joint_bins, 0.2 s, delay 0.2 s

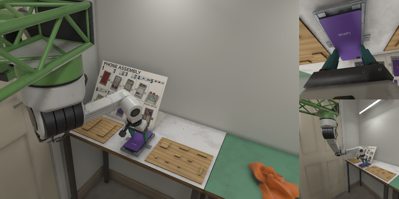R joints -54 48 87 104 -38 -83 -33, 816 -73 842, 37 -8 -93, 21 98 0, 66. Torso joints 463. Base. Camera -99 -337 1597, 84 21 -50, 27 -96 6

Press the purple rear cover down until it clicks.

126 132 126 139 124 119 124 254 129 128 128 128
